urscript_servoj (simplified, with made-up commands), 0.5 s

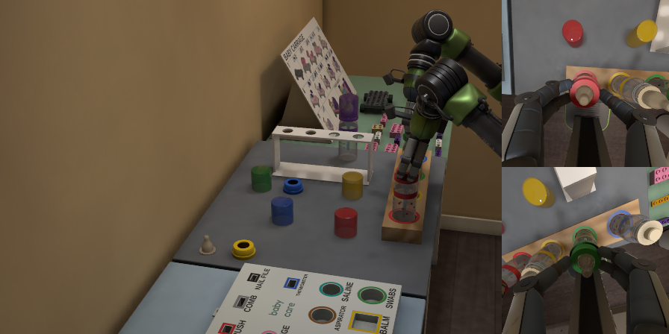R joints -4 -7 134 38 -107 127, 386 -139 157, 1 -2 -100, -26 -97 2, 36, tips 0 -28 145, 12 26 146, -12 26 146. L joints -22 -12 136 31 -94 117, 382 55 152, 25 2 -97, -1 -100 -2, 36, tips 0 27 145, 12 -26 147, -12 -26 146. Torso joints 644. Base. Camera 285 1402 831, 28 -85 -45, -96 -29 -5
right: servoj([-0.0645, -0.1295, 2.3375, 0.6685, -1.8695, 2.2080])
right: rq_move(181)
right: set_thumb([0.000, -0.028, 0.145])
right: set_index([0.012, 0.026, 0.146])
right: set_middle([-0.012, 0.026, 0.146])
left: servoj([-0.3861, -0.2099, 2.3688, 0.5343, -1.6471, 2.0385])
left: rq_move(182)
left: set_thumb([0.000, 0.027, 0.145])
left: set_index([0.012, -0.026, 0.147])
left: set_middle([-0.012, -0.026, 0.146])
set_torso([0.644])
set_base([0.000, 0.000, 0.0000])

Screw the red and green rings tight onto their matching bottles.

right: servoj([-0.1211, -0.2036, 2.3742, 0.4381, -1.6300, 2.5364])
right: rq_move(212)
right: set_thumb([0.000, -0.018, 0.143])
right: set_index([0.012, 0.019, 0.145])
right: set_middle([-0.012, 0.016, 0.143])
left: servoj([-0.3277, -0.1698, 2.3570, 0.6664, -1.7953, 1.8729])
left: rq_move(212)
left: set_thumb([0.000, 0.016, 0.143])
left: set_index([0.012, -0.017, 0.145])
left: set_middle([-0.012, -0.017, 0.144])
set_base([0.000, 0.000, 0.0005])
